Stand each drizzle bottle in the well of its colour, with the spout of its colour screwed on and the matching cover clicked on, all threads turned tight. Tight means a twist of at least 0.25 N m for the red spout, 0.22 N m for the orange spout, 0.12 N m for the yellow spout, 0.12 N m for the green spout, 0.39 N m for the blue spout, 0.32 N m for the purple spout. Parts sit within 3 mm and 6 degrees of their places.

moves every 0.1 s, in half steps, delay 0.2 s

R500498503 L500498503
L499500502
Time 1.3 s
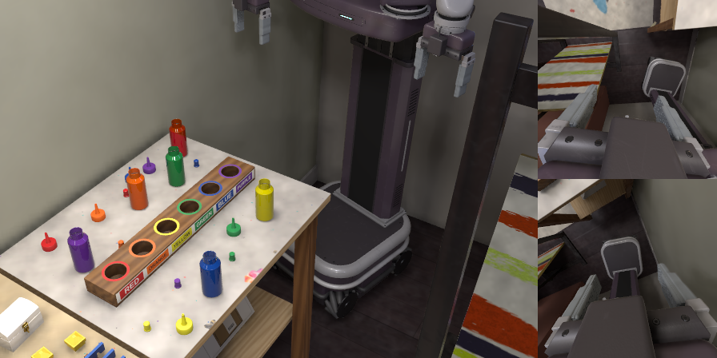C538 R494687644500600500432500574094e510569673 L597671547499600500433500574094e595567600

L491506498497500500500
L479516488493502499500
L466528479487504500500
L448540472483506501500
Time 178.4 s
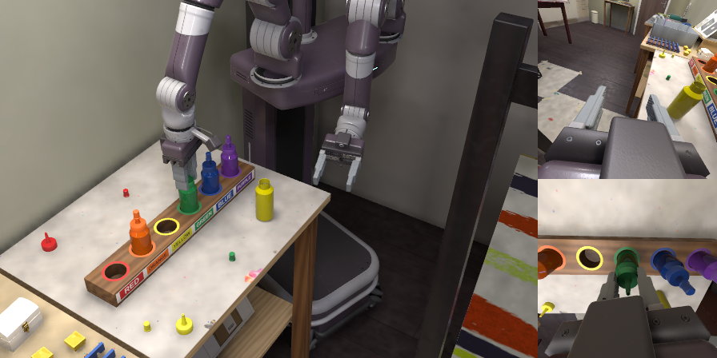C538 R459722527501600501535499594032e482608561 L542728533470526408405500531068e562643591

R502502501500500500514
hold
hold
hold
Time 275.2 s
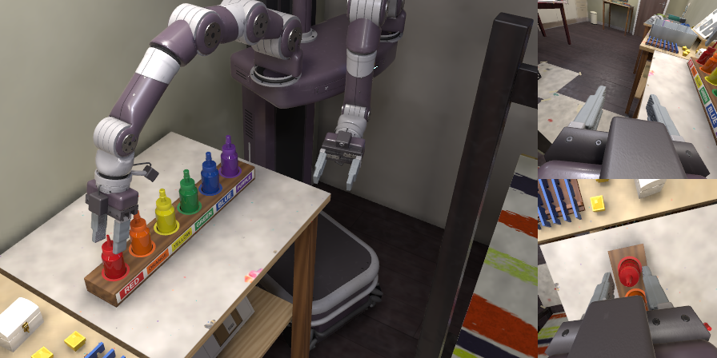C538 R426716474484596476417500556047e470631542 L542727533469526408405500532068e562643592

R491482576500510500500
R488520597501512498500
R486540606501514498500
R489544606500516500500
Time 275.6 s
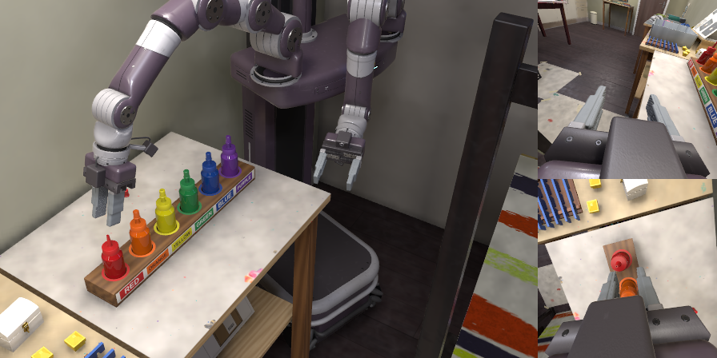C538 R425710487483596477421500561031e470620550 L542727533469525408405500532068e562643592

R490544604500518500500
R489544603501518498500
R489544603501518498500
R489546603502520501500
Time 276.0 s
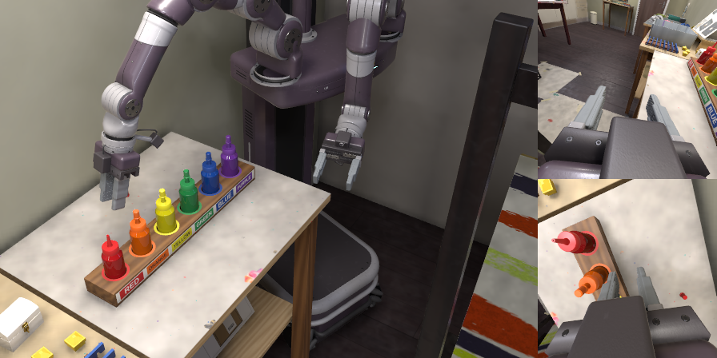C538 R422719507481596479428501569031e468617557 L542727533469525408405500532068e562643592

R487546605502522501500
R487544602501522498500
R490542599501522498500
R491536587502520501500
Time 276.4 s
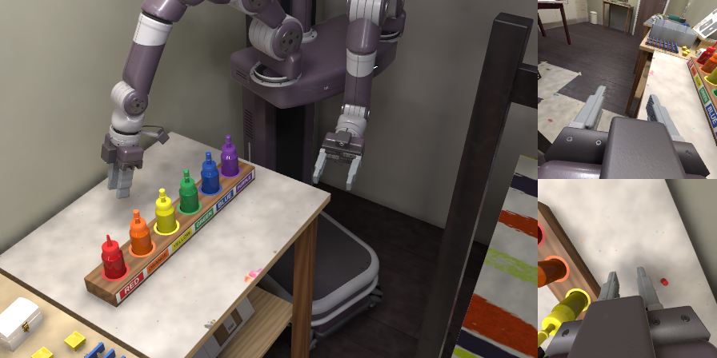C538 R418729529478596482439501579031e462617565 L542727533469525408405500532068e562643592

R494524560502514501500
R496514536500508500500
R497504516
hold
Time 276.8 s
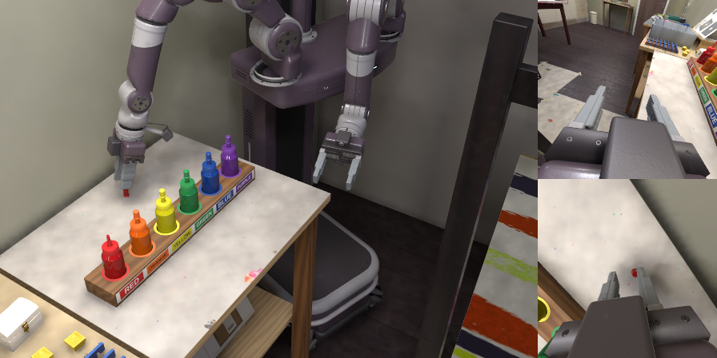C538 R416738547476596486451500587031e457620571 L542726533469525408405500532068e562643592

hold
hold
hold
R502510501500500500500
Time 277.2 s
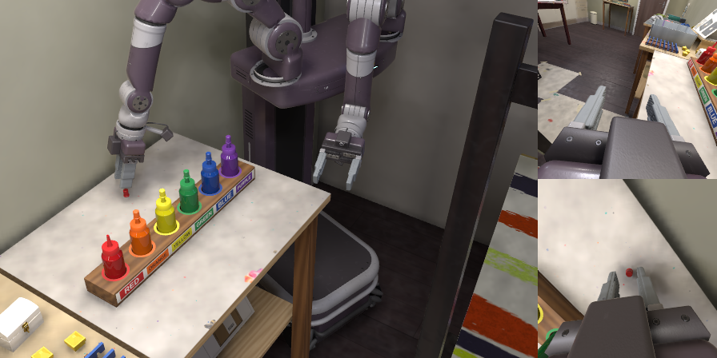C538 R416738549476596486452500588031e456621572 L542727533469525408405500532068e562643592

R499520502
R499526502
R502530501
R502526501
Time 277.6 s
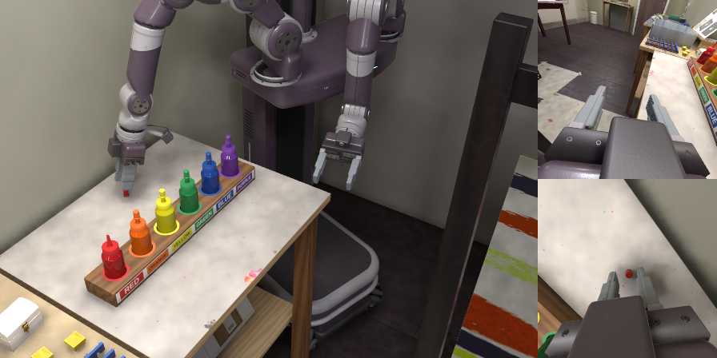C538 R415741549476596487452500588031e455623572 L542727533469526408405500532068e562643592

R502518501
R502510501
R502504501500500500469
hold
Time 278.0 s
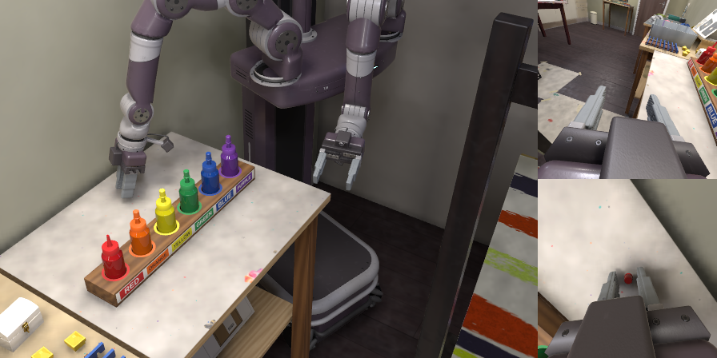C538 R415747549476596487452500588031e453628570 L542727533469526408405500532068e562643592

hold
hold
R502496501
R502488501
R501476498
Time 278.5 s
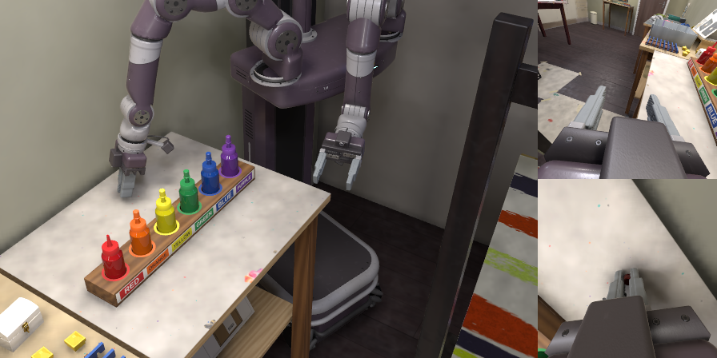C538 R415748549476596487452500588012e453628570 L542727533469525408405500532068e562643592

R504460480500494500500
R506446456500488500500
R511444428500482500500
R515446405500478500500
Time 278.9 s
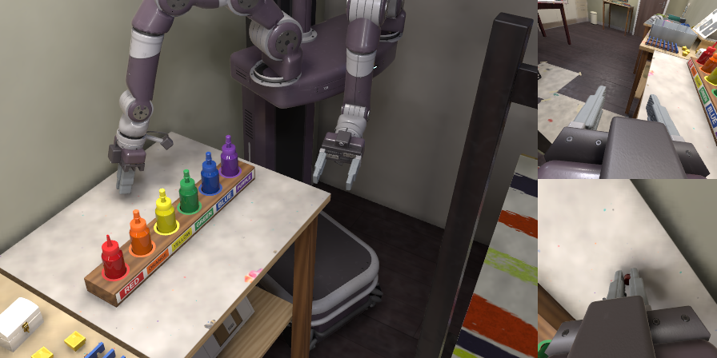C538 R415743547476596486450500587012e455624570 L542726533469525408405500532068e562643592

R516450398500478500500
R516450395500478500500
R514450397498478499500
R516450398498480499500
